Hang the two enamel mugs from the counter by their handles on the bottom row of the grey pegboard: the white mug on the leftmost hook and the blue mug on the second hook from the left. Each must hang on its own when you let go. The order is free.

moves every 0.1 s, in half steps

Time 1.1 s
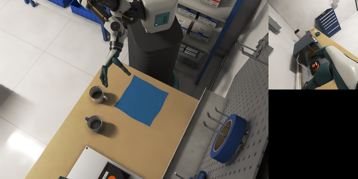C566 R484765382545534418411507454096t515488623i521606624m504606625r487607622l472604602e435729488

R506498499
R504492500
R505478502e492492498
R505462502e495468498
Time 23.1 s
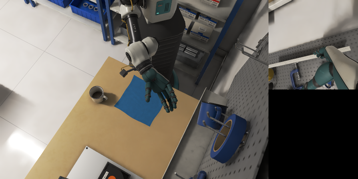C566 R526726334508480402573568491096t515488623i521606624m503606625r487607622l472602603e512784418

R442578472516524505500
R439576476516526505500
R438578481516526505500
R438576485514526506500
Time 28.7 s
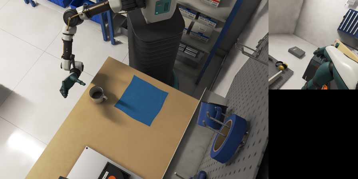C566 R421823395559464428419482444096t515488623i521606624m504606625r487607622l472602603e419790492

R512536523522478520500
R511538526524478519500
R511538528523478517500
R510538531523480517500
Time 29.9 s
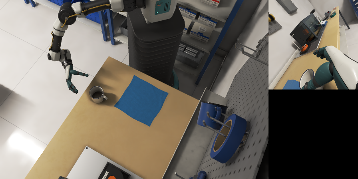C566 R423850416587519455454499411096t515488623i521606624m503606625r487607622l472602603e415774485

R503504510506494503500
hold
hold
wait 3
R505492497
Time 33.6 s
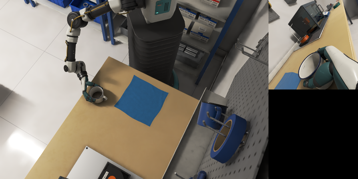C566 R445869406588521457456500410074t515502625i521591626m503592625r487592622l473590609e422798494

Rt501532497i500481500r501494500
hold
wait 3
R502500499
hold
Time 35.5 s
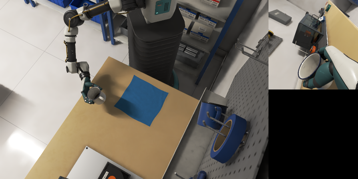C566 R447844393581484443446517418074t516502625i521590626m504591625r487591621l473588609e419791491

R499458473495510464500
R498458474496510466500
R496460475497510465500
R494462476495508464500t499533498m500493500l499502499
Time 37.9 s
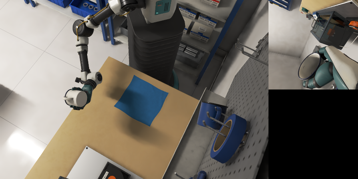C566 R424807374465416459494545411074t515502625i521590626m504592625r487591621l473589609e429808486

R487488493489500467500
R487488493488500465500
R487490493487500466500
R490492494487498466500
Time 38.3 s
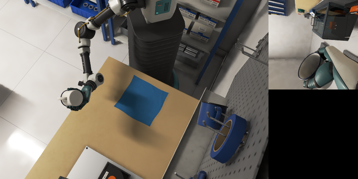C566 R420806373444424467505537407074t515502625i521590626m504592625r487591621l473589609e431811484

R490492494487498466500
R490492494487500466500
R492494493487500466500
R492496493487498466500
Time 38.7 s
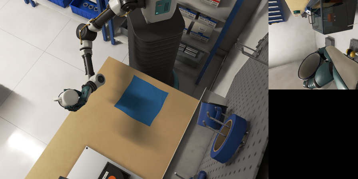C566 R417806372427437474513524404074t515502625i521590626m504592625r487591621l473589609e433813482

R494498492487498466500
R494498494485500467500
R496498493485500467500
R498500492485498467500
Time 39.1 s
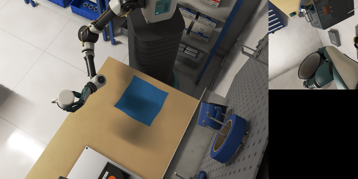C566 R414807370413455480518509402074t515502625i521590626m504592625r487591621l473589609e436815480

R498500492485498467500
R498502492487498466500
R500502491485498467500
R502502490485500467500
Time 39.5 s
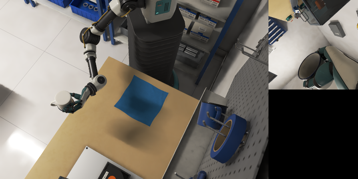C566 R413809368405476482520493402074t515502625i521590626m504592625r487591621l473589609e438817478

R503502489485500467500
R506502490485498467500
R506502490485498467500
R508502489485500467500
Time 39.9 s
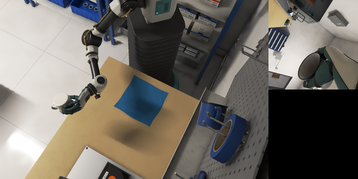C566 R414812366401498483517477404074t515502625i521590626m504592625r487591621l473589609e441819475

R510504488485500467500
R512504489485498467500
R512502489483498468500
R511502487483500468500
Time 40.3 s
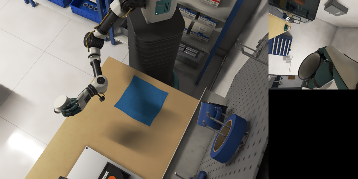C566 R416814363404520481510462408074t515502625i521590626m504592625r487591621l473589609e444820472

R513502486485500467500
R518502486486500469500
R519502485485498467500
R519502485485498467500
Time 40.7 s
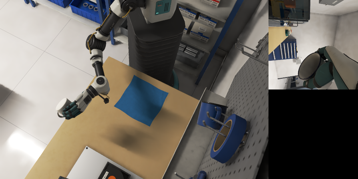C566 R419816359412541477499450413074t515502625i521590626m504592625r487591621l473589609e447821469

R522500486485500467500
R522500486486500469500
R524498485486500469500
R526498484485500467500
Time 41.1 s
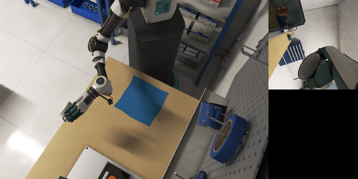C566 R424818355424558472486443419074t515502625i521590626m504592625r487591621l473589609e450822466

R527498483485498467500
R527496483487498466500
R528494485487500466500
R530494484487500466500
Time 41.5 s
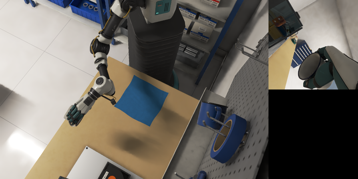C566 R430819351441572464471440426074t515502625i521590626m504592625r487591621l473589609e453823462

R532494483488500468500
R534490482488500468500t500533498r500494501l499502499
R534490484487500466500
R534488484487500466500
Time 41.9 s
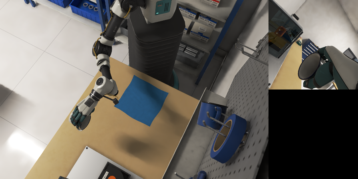C566 R438818346461581456456442432074t515502625i521590626m504591625r487591622l473589609e456823459

R536488483487498466500
R539486484488498468500r501495500
R539484484489500467500
R539482484488500465500
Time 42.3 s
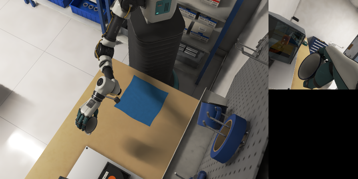C566 R446816341482584448442449437074t515502625i521590626m504591625r488591622l473589609e460823455

R538484487489498467500
R526488493494498480500
hold
hold
hold
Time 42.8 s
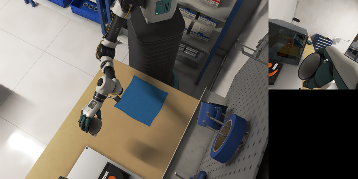C566 R451815339493583445437454438074t515502625i521590626m504592625r488591622l473589609e462823453

hold
hold
R500492504
R501492506
hold
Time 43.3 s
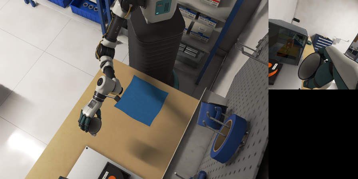C566 R451814340493583445437453438074t515502625i521590626m504592625r488591622l473589609e461822453

R502496504
hold
R505494502499500498500
R520488494496500484500
R535480488492500472500
R543476486491498466500
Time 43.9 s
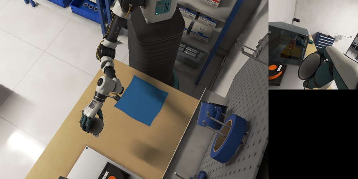C566 R454813339499582443433457439074t515502625i521590626m504592625r488591622l473589609e463822452

R547476486490498464500
R547474486493498465500
R545472487493498465500
R546468489493498465500
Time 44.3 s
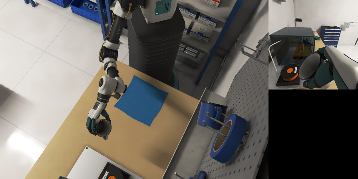C566 R465808334523575438424474441074t515502625i521590626m504592625r488591622l473589609e467821448

R547466491492496464500
R549464490493496465500t501532498r500495500l500502499
R548464493495496464500
R550462492495496464500
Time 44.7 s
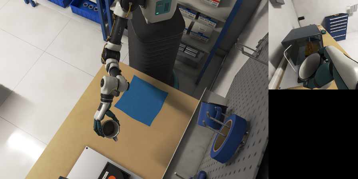C566 R476801331544562435421492439074t515502625i521590626m504592625r487591622l473589609e470820444

R551460493496494466500
R552456495497494465500
R550456496496494463500
R551454498496494463500
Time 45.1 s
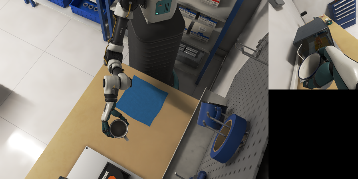C566 R488792329561546435424511436074t515502625i521590626m504591625r487591622l473589609e474818440

R552452500499494464500
R551450502500492466500
R552450504500490466500
R552448504500490466500
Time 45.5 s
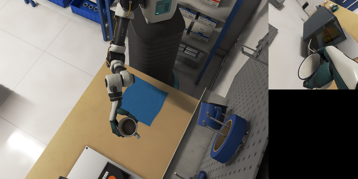C566 R499782329574527439433530432074t515502625i521590626m504592625r487591622l473589609e478815437

R553446506500490466500
R552444509502490465500
R553442510502488465500
R552440513503488467500
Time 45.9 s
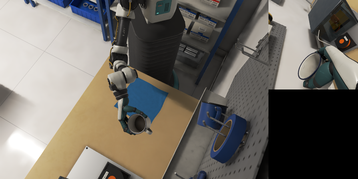C566 R509772329583509444446545428074t515502625i521590626m504592625r487591622l473589609e482812433

R551440516505486466500
R552438520505486466500
R552436522505484468500
R553436524506482469500
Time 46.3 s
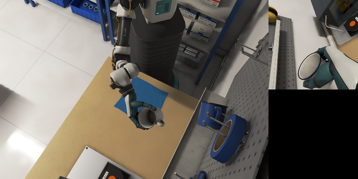C566 R522757333588487454470559425074t515502625i521590626m504592625r487591622l473589609e487809429

R553434526506482469500
R549434528506482469500
R549432533507482471500
R548430535508480473500
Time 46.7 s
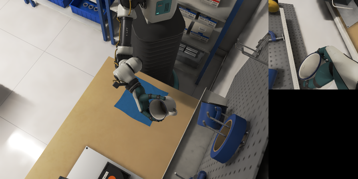C566 R533742339588468465495567426074t515502625i521590626m504592625r487591622l473589609e491804426

R548430540510478472500
R548430543510476472500
R548430547509476475500
R547430550510476476500
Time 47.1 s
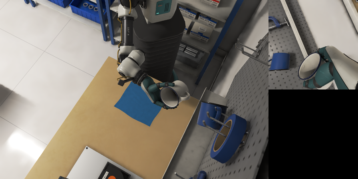C566 R543727348585452477522571433074t515502625i521590626m504592625r487591622l473589609e496799423

R544430553510474476500
R543430559511472478500
R541432560510472481500
R541432564511470483500
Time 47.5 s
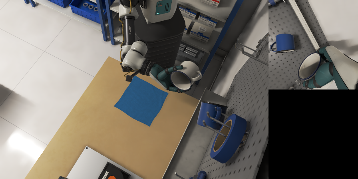C566 R552712360579440489546570445074t515502625i521590626m504592625r487591622l473589609e500794420

R538432568512470484500
R538432572513470486500t501532498i500481500l498503499
R541430573511468487500
R545432564510470490500
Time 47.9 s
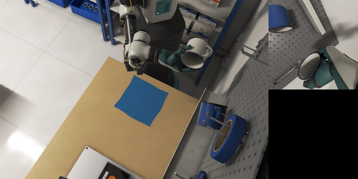C566 R560698374573432501564568465074t515502625i521590626m504592625r487591622l472590609e506787418

R549434549508474494500l500499500
R552444522504484495500
R553456497502494499500
R542470489l500502499
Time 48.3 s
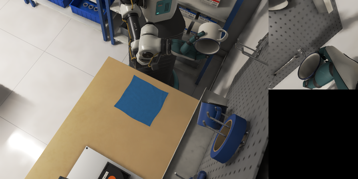C566 R571686379570429507570567476074t516502625i521590626m504591625r487591622l472588610e516776417

R523482492500500500500
R510490497
hold
hold
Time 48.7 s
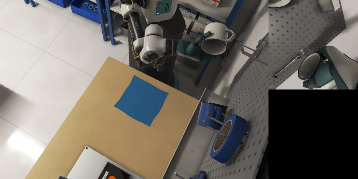C566 R574684377570429507570567477074t516502625i521590626m504591625r487591622l473588609e518773417

R503496505
hold
R503496505
hold
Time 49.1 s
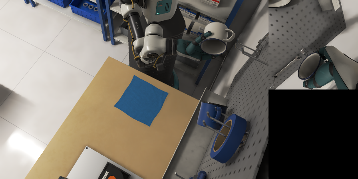C566 R574684378570429507570567476074t516502625i521590626m504591625r487591622l472588609e518773417

hold
hold
R510500502
R520504499
R529508496497500499500
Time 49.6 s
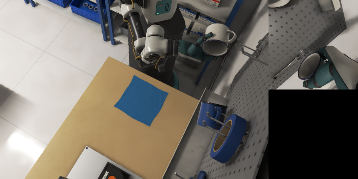C566 R576685377570429507570567476074t516502625i521590626m504591625r487591622l472588609e520774418

R535512493
R532514492
R527514495
R520514499497500499500
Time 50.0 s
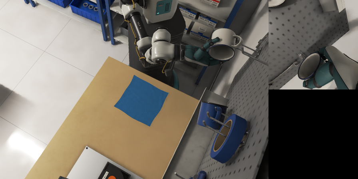C566 R582689374570429508571566475074t516502625i521590626m504591625r487591622l472588609e524775420

R517512498498498496500t499532498r501495500l499502499
R517510498498498492500
R516510496495500487500
R516510496492500481500
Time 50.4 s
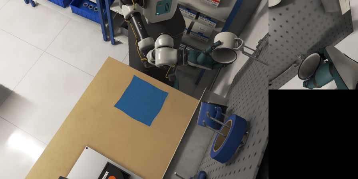C566 R585692373564424511576560474074t515502625i521590626m504591625r488591622l472588609e526779421

R519510497491500475500
R520510499489500472500
R520512499489500470500
R520512499489500467500
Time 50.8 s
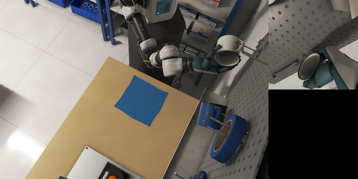C566 R588695372546413518587540470074t515502625i521590626m504591625r488591622l472589609e529786425

R518510500490500469500
R515506499492500477500
R510502502494500485500
R506500503495500491500
